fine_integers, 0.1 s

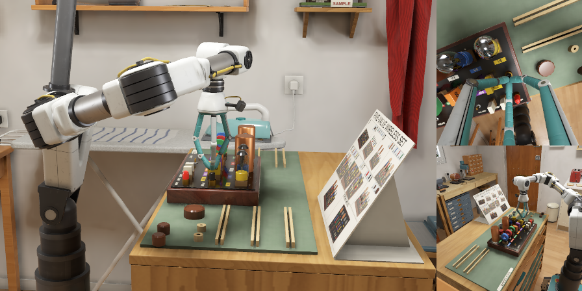R 466 -74 115, 0 0 -100, -77 -64 0, 1, tips 0 -7 199, 6 4 200, -6 3 200. Base. Camera 610 -1574 527, -8 97 -23, 100 9 1
46588,-7359,11532,28455,-13254,-66,94,0,-668,19948,579,383,19975,-625,311,19968,0,0,0

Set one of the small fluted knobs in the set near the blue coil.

46671,-7354,11764,28451,-13255,-79,0,0,-609,19921,567,329,19956,-498,276,19912,-15,-1,1
